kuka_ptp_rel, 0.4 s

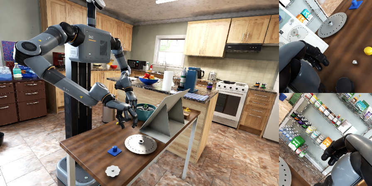R joints 27 61 -67 94 -29 -34 104, 617 -239 149, 42 -2 -91, 90 12 42, 49, tips 17 14 124, 26 79 125, 6 79 125, -13 40 67. L joints -1 42 -58 116 -9 -49 48, 402 71 80, 6 -2 -100, -90 44 -6, 58, tips 17 -10 123, 27 -84 125, 6 -84 125, -13 -40 67. Torso joints 815. Camera 955 -721 451, -51 83 -24, 84 54 9

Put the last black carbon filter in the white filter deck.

R: PTP_REL {A1 0.04, A2 -0.06, A3 -0.02, A4 -0.10, A5 0.03, A6 0.04, A7 -0.02}
R: GRIP(49.1)
L: PTP_REL {A1 2.39, A2 -0.63, A3 -1.85, A4 -2.42, A5 4.05, A6 -0.30, A7 -2.65}
